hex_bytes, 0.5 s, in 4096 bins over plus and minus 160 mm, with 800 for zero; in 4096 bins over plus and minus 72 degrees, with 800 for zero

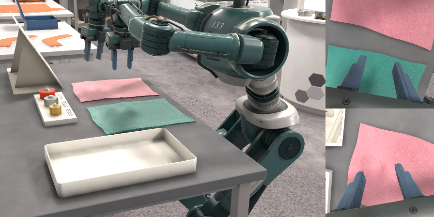R -274 389 1673, -15 99 2, 66 8 74, 50. L -140 372 1474, -6 98 18, 92 -1 38, 45. Base. Camera 1316, 0 34 94, 100 -1 0

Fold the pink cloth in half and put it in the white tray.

8AEB5E76472786DACF92A8A181482D7F880D849986800800800
